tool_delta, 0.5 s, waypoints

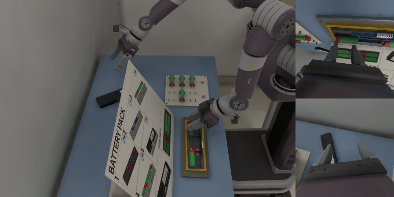R -175 779 1025, -65 73 -23, -33 0 94, 78. L 131 844 726, -64 74 20, -28 1 -96, 42. Camera 896, -3 70 71, 100 4 0

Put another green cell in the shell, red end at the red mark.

R500501499 L510499510500500500500
